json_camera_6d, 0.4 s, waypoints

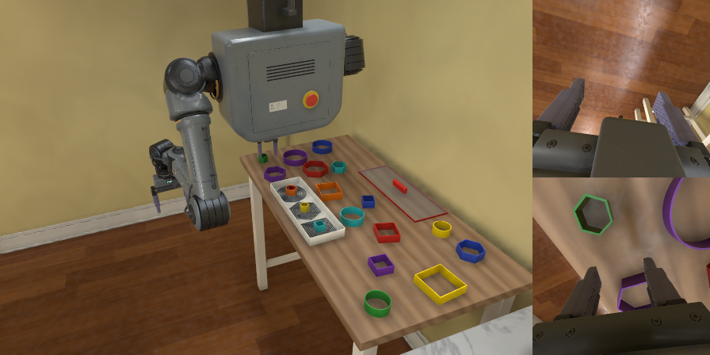R 8 -107 1801, 5 86 50, 100 -7 2, 57. L -330 95 1412, 5 86 51, 92 -24 31, 94. Base. Camera 1753, -5 -86 -51
{"right": {"position": [0.008, -0.107, 1.801], "rotation": [-0.055, -0.499, 0.865, 0.997, -0.074, 0.020], "gripper": 0.057}, "left": {"position": [-0.330, 0.095, 1.412], "rotation": [-0.389, -0.451, 0.803, 0.920, -0.235, 0.314], "gripper": 0.094}, "base": [0.000, 0.000, 0.000]}

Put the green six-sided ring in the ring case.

{"right": {"position": [-0.018, -0.129, 1.867], "rotation": [-0.129, -0.500, 0.857, 0.990, -0.107, 0.087], "gripper": 0.057}, "left": {"position": [-0.329, 0.095, 1.412], "rotation": [-0.389, -0.451, 0.803, 0.920, -0.236, 0.314], "gripper": 0.094}, "base": [0.000, 0.000, 0.000]}
